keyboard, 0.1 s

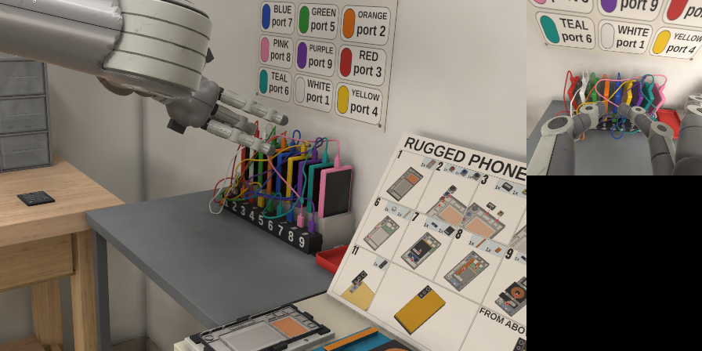R -32 250 1165, 73 47 50, 59 -5 -81, 20, tips 0 -26 176, 30 121 160, 0 17 178, -30 124 157. Base. Camera 473, 1 29 96, 100 -4 0

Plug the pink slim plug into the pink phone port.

> d4 w1 x7 thumb 0 -3 0
